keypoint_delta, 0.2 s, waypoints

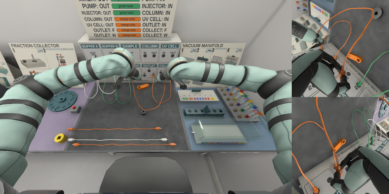R 112 383 446, 38 58 72, -89 44 11, 3, tips 16 27 91, 15 49 92, 6 38 53. L -79 346 404, -46 67 58, -88 -39 -26, 3, tips 15 -27 91, 16 -48 92, 5 -38 53. Base. Head 0 46. Camera 1391, 0 78 62, 100 0 0

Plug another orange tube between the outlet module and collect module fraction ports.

R505546572484511500492508495t502516491i503487492m500500500 L538514516533495531526492522t501485492i502514491m500501500 B500500500
